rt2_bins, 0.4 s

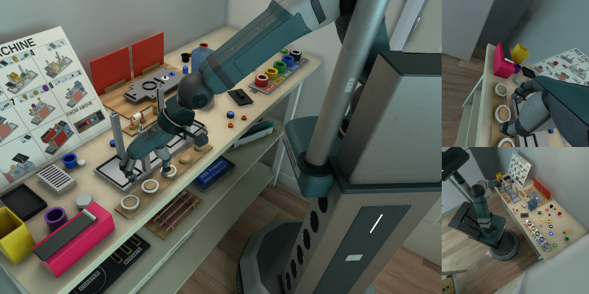R -84 584 898, 0 0 -100, -21 98 0, 55, tips 15 12 124, 24 82 125, 6 82 125. Base. Camera -626 501 1471, 74 -11 -66, -9 -99 7

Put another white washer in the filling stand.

0 127 128 127 128 128 128 109 128 128 128 128 128 128 128 128 128 128 128 128
